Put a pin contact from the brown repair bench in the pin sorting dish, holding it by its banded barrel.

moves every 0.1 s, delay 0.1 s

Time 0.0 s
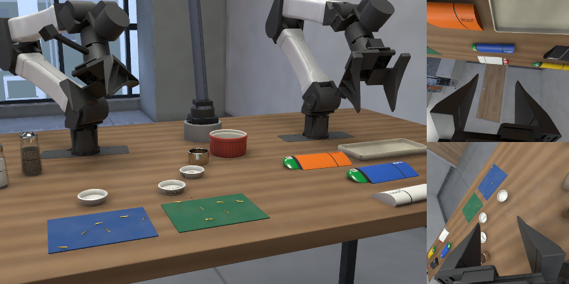C514 R440534460525571434415549521075 L587544486510564424599497511075

hold
R501500497500503498500
R502500492501509495500
R505501484502517491500
R506502477503524488460
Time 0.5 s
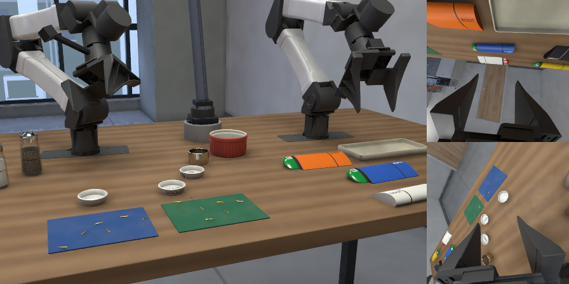C514 R441534458523570433419552527075 L587544486510565424599497511075

R508502471503531484460
R509501468503535481460
R510502465503538480471
R510505464503539480500
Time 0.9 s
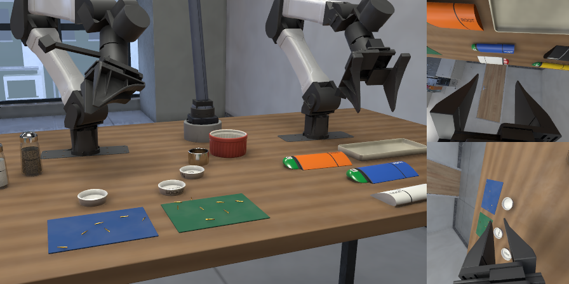C514 R444535447510570429449565557014 L587544486510564424599497511075

R509508464504539480500
R509511465504540480500
R508510466504539480500
R509510466504539480500
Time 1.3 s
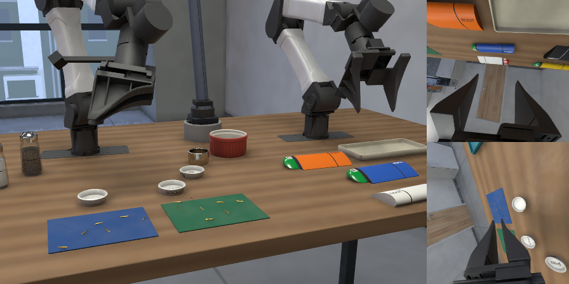C514 R448539432492573433508568573013 L587544486510564424599497511075

R508511466504539480500
R507513466505539480500
R506516467505539480500
R506517468505540480500
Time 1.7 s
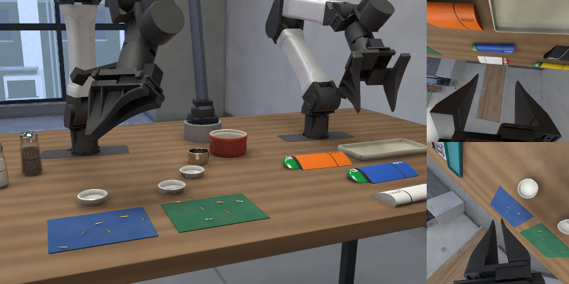C514 R451542421482579442553558562013 L587544486510564424599497511075

R506519469505540479500
R506521469505539479500
R504522471505539480500
R504523472505539480500
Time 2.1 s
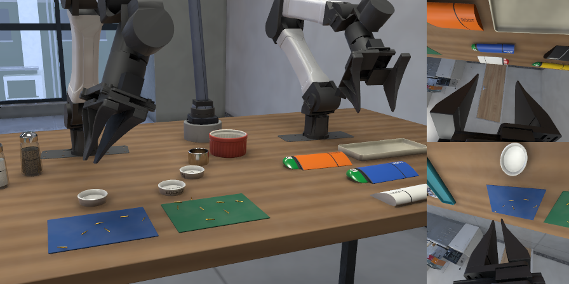C514 R454549409479587456590535527013 L587544486510564424599497511075

R503524475505538480500
R500525478505536481500
R498525483505532483500
R496524489504527486500
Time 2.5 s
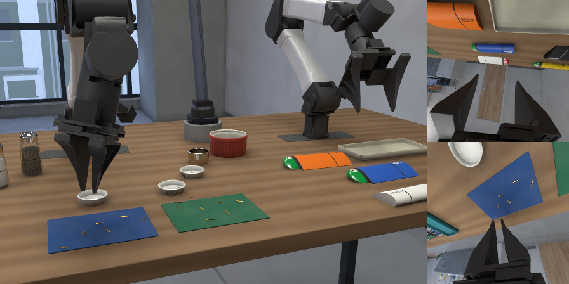C514 R454559399486595472597508477013 L587544486510564424599497511075

R496521496503519490500
R496517499501510495500
R497513500
R498510501
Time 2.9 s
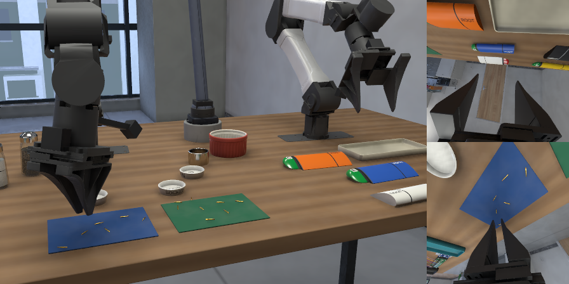C514 R453565397489596476592501461013 L587544486510564424599497510075

R500506501
hold
hold
R499501500500501499500
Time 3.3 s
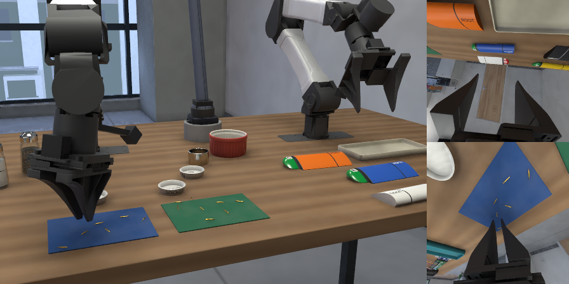C514 R453566398489596476592501462013 L587544486510564424599497511075

hold
R500501500
R499502499500502499500
R498505497499505497500
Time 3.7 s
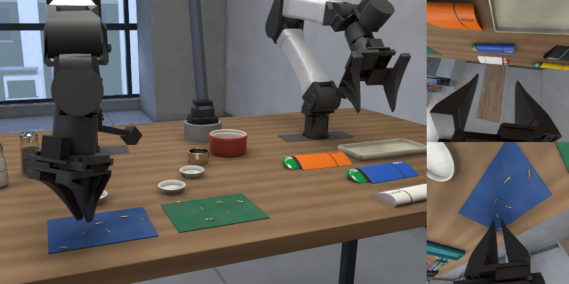C514 R453567398490596476592500461013 L587544486510564424599497511075

R497508496499508496500
R497510497499508496500
R498508498499506497500
R499508499499504498500
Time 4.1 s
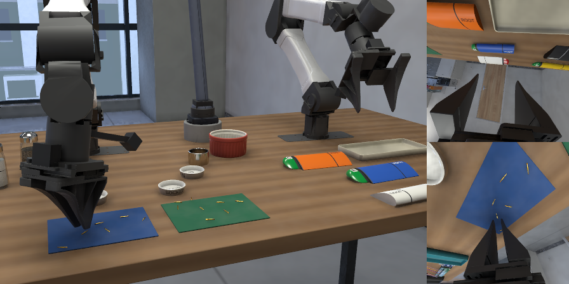C514 R452569396492597475588496453013 L587544486510564424599497511075

R499506499
R500505499
R500504499
R499505499
hold
R500505500
hold
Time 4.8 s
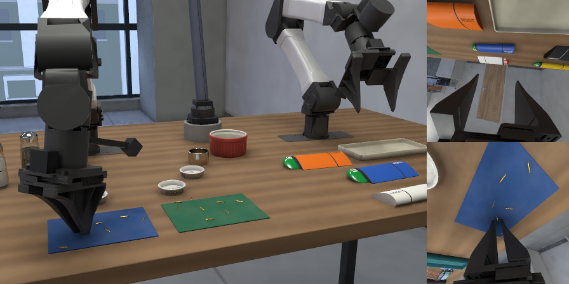C514 R452571396492597475587495452013 L587544486510564424599497511075

hold
R499506500501501500496
hold
hold
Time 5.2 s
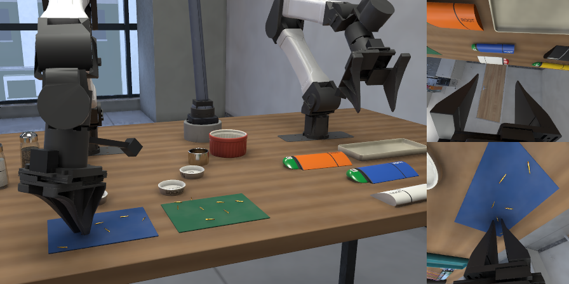C514 R452571397492596475587495451009 L587544486510564424599497511075

hold
R500505499500500499496
hold
hold
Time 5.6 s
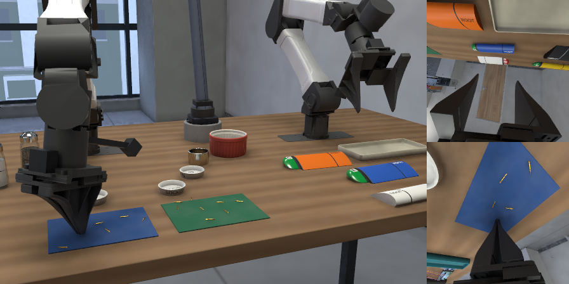C514 R452571397492596475587495452001 L587544486510564424599497511075

R501501500
R501496500
R499490499
R499485498
R501483498
R501485499
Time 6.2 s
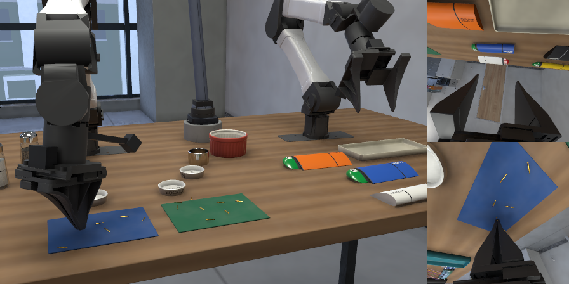C514 R451568397492597476587495452001 L587544486510564424599497511075

hold
R500493499
hold
hold
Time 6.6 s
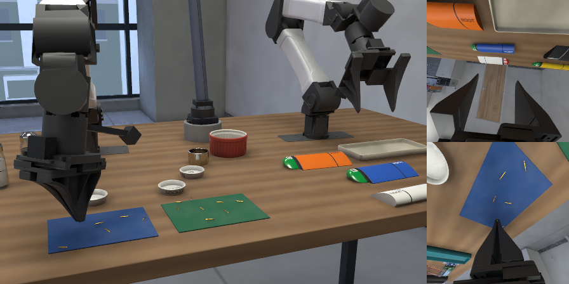C514 R452566397492597476587495452001 L587544486510564424599497511075

R504492505499498500500
R509490513499495500500
R514489525499491500500
R520491535499488500500
R526492544500484501500
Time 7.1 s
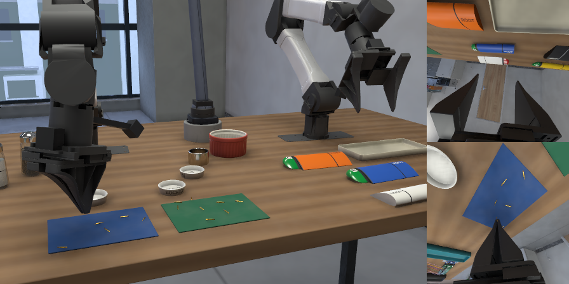C514 R454564401493597475590495456001 L586544486510565424599497510075

R529493550500482501500
R530493552499481501500
R527494552499482501500
R527495552499482501500
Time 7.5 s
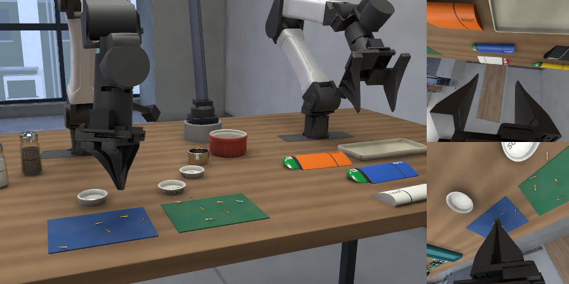C514 R465561419498596474597496477001 L587544486510565424599497511075

R526497553499482501500
R527499553499482501500
R527501552499481501500
R526502548499482501500
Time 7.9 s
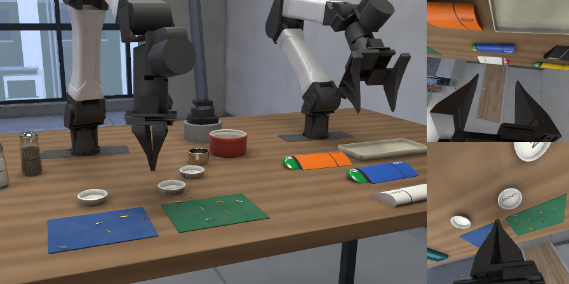C514 R475560438503596473600497500001 L587544486510564424599497511075

R523504543499484501500
R519507537499488501500
R515510530500492500500
R511512521
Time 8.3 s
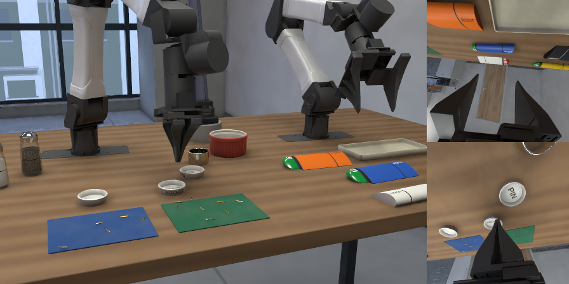C514 R486562457507596474598498522001 L587544486510564424599497511075

R508513514
R505514508499500500500
R503514505
R501514503
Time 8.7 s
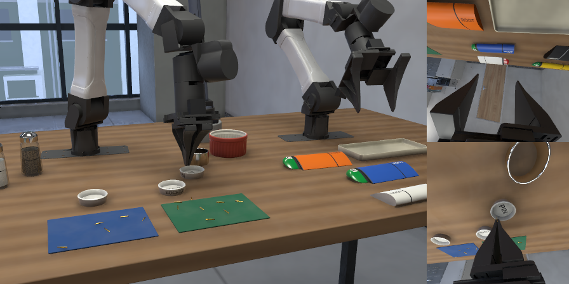C514 R488566461509596474597498524001 L587544486510564424599497510075

R500512501
R500511500
R500509501
hold
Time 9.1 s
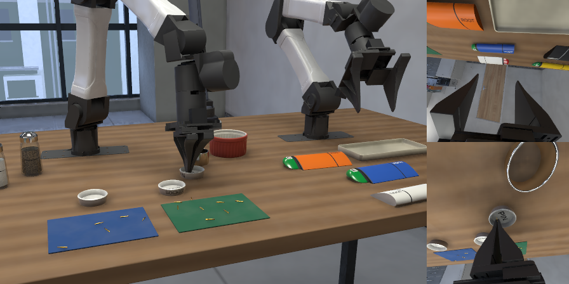C514 R489570462509596474597498524001 L587544486510564424599497511075

hold
R500503500
R500500500500500501507
R500499500
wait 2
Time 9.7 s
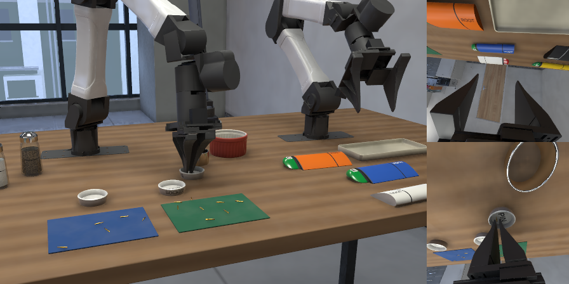C514 R489570462508596474597498524006 L587544486510565424599497511075

hold
R501497500
R500493500
R499487500
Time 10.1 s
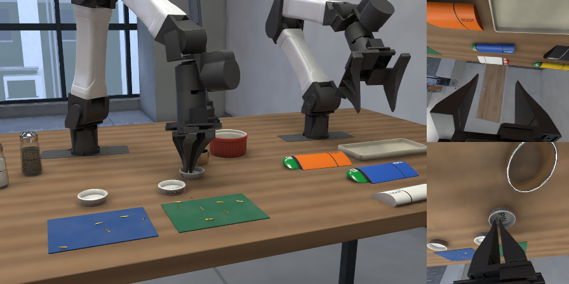C514 R489569462508596474597499524006 L587544486510564424599497511075

R499480501
R498472503
R495468503
R492469505
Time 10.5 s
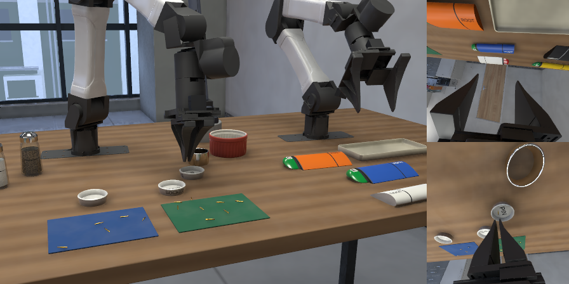C514 R488562463507596474597499524006 L587544486510565424599497511075

R491472506
R491478505
R493484503
R497491502
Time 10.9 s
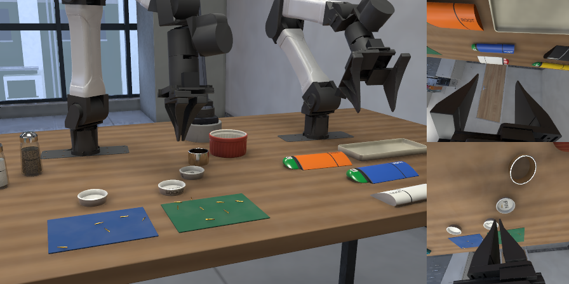C514 R484553465507596474597499524006 L587544486510565424599497511075

R499495501
hold
hold
hold
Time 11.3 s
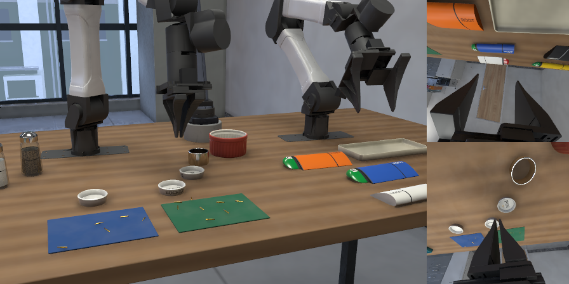C514 R484552465507596474597499524006 L587544486510565424599497511075

hold
hold
hold
hold
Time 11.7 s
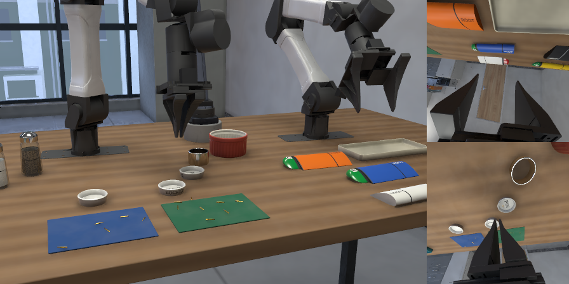C514 R484552465507596474597499524006 L587544486510565424599497511075

hold
hold
hold
hold
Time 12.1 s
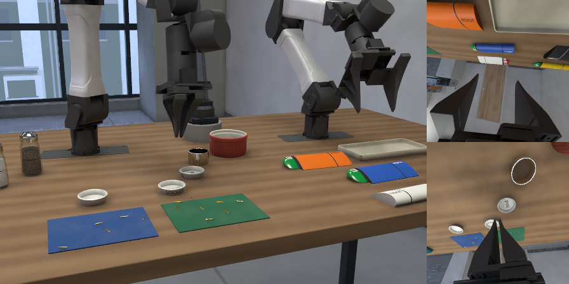C514 R484552465507596474597499524006 L587544486510565424599497511075

done
